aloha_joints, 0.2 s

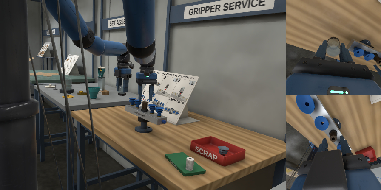R joints -28 36 56 0 -92 -16, 577 44 166, 0 0 -100, 69 -72 0, 42. L joints 4 41 47 0 -89 167, 663 256 169, 0 0 -100, -15 -99 0, 42. Torso joints 841. Base. Camera -384 -557 387, 83 53 -18, 55 -84 5
[0.067, 0.723, 0.823, -0.004, -1.545, 2.921, 0.45, -0.482, 0.626, 0.986, -0.001, -1.614, -0.282, 0.45, 0.841, 0.000, 0.000, 0.000]

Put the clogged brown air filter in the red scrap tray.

[0.067, 0.721, 0.826, -0.004, -1.547, 2.921, 0.32, -0.481, 0.632, 0.922, -0.001, -1.555, -0.283, 0.45, 0.841, 0.000, 0.000, 0.000]
